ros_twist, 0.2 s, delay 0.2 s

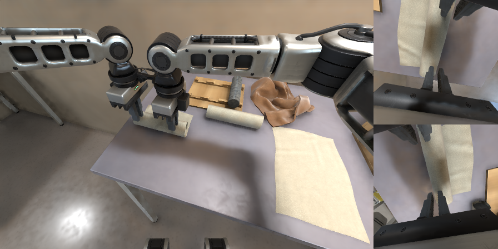R 422 40 54, 0 0 -100, 95 -32 0, 12. L 460 153 55, 0 0 -100, -95 32 1, 12. Base. Head 0 49. Camera 117 0 399, 66 0 -75, 0 -100 0

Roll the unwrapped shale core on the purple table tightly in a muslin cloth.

right_twist: {linear: {x: 0.038, y: -0.012, z: 0.002}, angular: {x: 0.00, y: 0.00, z: 0.00}}
right_gripper: {position: 0.012}
left_twist: {linear: {x: 0.038, y: -0.012, z: -0.004}, angular: {x: 0.00, y: 0.00, z: 0.00}}
left_gripper: {position: 0.012}
cmd_vel: {linear: {x: 0.000, y: 0.000}, angular: {z: 0.00}}
head: {pan: 0.00, tilt: 0.00}
